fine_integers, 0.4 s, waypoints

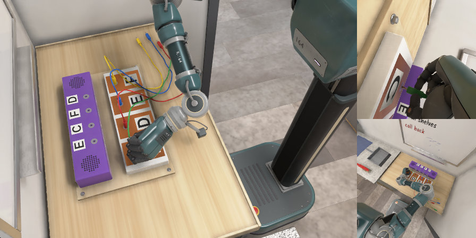R 593 -9 56, 74 -49 -47, 55 84 -2, 1, tips 18 34 106, 19 56 108, 7 45 64, -10 42 57, -22 41 52. Base. Camera 618 459 824, -20 -54 -82, -94 35 -1
59340,-893,5621,5857,19937,-3742,125,1824,3439,10580,1882,5637,10795,672,4490,6424,-1015,4217,5743,-2187,4089,5195,0,0,0

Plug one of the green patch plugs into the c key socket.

59285,-815,5487,5854,19945,-3748,59,1863,3666,10503,1862,5324,10622,675,4492,6415,-1026,4231,5733,-2153,4091,5181,-4,4,0
